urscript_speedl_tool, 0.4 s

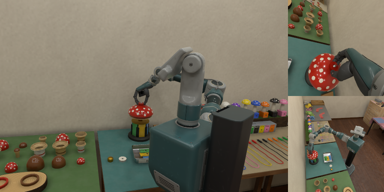R 3 425 1278, -1 100 -1, -97 -1 26, 25, tips 15 27 124, 24 68 125, 6 66 125, -10 42 56, -22 42 51. Base. Camera 653, 1 29 96, 100 -5 0

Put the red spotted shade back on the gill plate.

speedl(in_tool([-0.001, -0.001, 0.023, 0.00, 0.00, 0.00]), a=5)
rq_move(180)
set_thumb([-0.004, -0.046, 0.012])
set_index([0.004, 0.029, 0.006])
set_middle([0.001, 0.025, 0.007])
set_ring([0.000, 0.000, 0.000])
set_little([0.000, 0.000, 0.000])
set_base([0.000, 0.000, 0.000])
